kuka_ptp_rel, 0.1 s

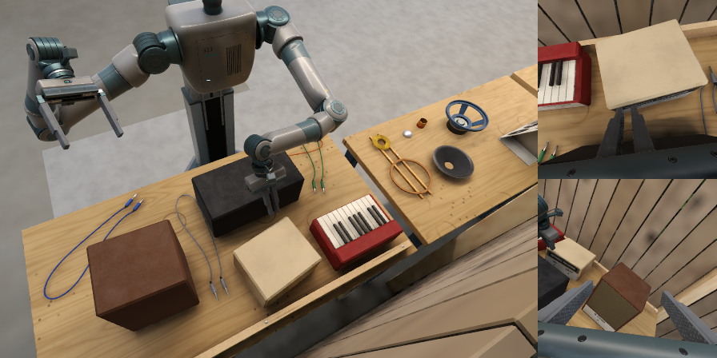R joints 4 64 65 142 -91 97 -1, 411 -482 507, 90 12 -42, 30 -86 41, 128. L joints 74 7 -77 94 -133 101 81, 672 -51 188, 45 6 -89, 5 -100 -4, 14. Torso joints 817. Base. Camera 1071 -358 1168, -45 30 -84, 46 89 8

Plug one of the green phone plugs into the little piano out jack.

R: PTP_REL {A1 -0.02, A2 -0.06, A3 0.02, A4 0.05, A5 -0.02, A6 0.01, A7 -0.02}
L: PTP_REL {A1 -0.11, A2 -0.38, A3 -0.02, A4 -1.06, A5 0.21, A6 -0.20, A7 1.13}
